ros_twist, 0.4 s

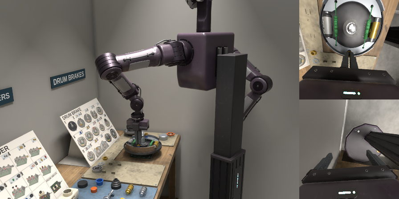R 26 -233 727, 0 -1 -100, -71 71 -1, 110. L 268 265 958, 0 0 -100, -87 -49 0, 4. Base. Camera -675 1167 1502, 67 -70 -24, -73 -68 -2

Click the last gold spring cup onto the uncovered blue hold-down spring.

right_twist: {linear: {x: -0.003, y: -0.001, z: 0.000}, angular: {x: 0.00, y: -0.01, z: 0.00}}
right_gripper: {position: 0.110}
left_twist: {linear: {x: -0.003, y: -0.002, z: -0.042}, angular: {x: 0.00, y: 0.00, z: 0.00}}
left_gripper: {position: 0.007}
cmd_vel: {linear: {x: 0.000, y: 0.000}, angular: {z: 0.000}}
